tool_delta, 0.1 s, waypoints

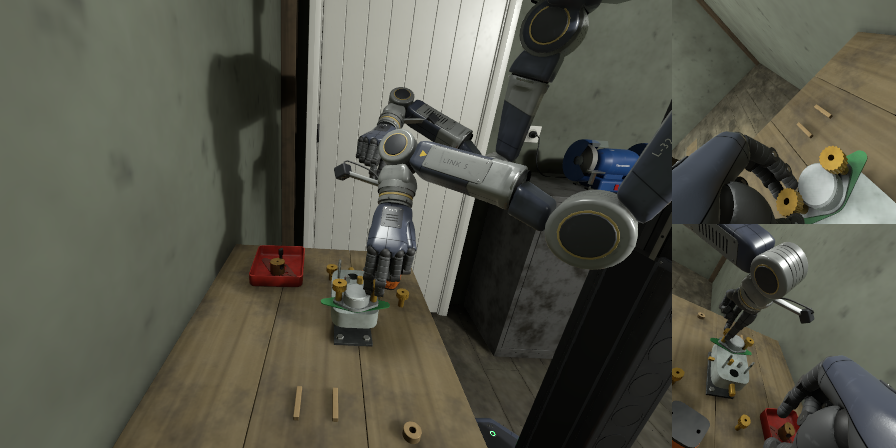R 108 203 780, -15 95 -27, -45 -31 -84, 10, tips 15 29 125, 15 65 125, 6 43 74, -10 40 66, -21 39 59. L 88 315 486, 0 100 0, 20 0 98, 20, tips 15 -29 125, 24 -64 125, 6 -64 126, -10 -40 66, -21 -39 60. Base. Camera 430, 2 39 92, 100 -6 0

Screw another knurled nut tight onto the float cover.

R501500500500500500501t500499500i499500501m500500500r500500500l500499499 L499500500499500555483t501482494i499511497m500506497r500500497l501500497 B500500500
